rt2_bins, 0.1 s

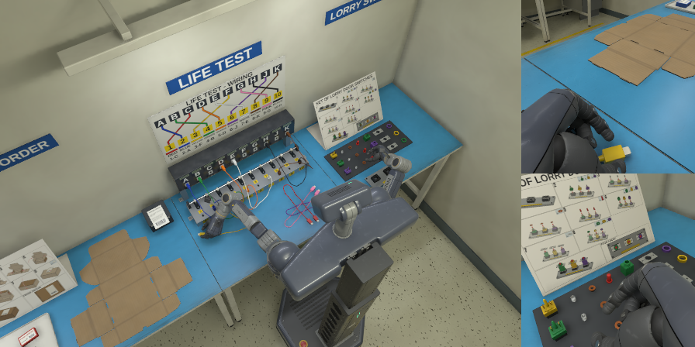R 395 -511 175, 50 41 -76, 64 -77 0, 12, tips 15 28 124, 15 66 125, 7 43 74, -10 40 66, -21 39 60. L 555 381 31, 36 53 -77, 82 -57 0, 13, tips 15 -27 124, 15 -66 125, 6 -43 74, -10 -40 66, -21 -39 60. Base. Camera -351 506 1855, 48 -25 -84, -53 -85 -5

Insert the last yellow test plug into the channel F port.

0 128 128 128 128 128 128 226 128 128 128 128 128 128 128 128 128 128 128 128 128 128 128 128 128 125 128 128 128 222 128 128 128 128 128 128 128 128 128 128 128 128 128 128 128 128 128 128
